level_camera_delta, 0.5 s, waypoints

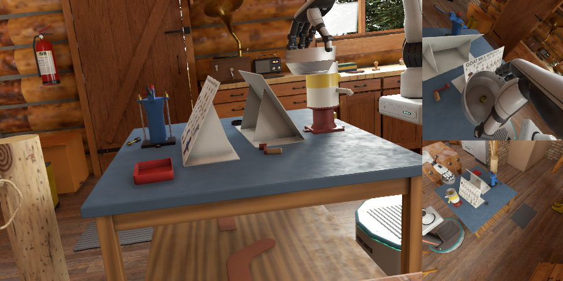R 334 36 1317, -3 100 -1, -45 0 89, 136, tips 22 -29 167, 30 156 173, 6 154 176, -17 148 173, -40 143 148. Base. Camera 1097, -3 23 97, 99 11 0

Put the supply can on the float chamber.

R547438593501523499500t498509502i499485504m500492501r500497500l499504498 B500500500
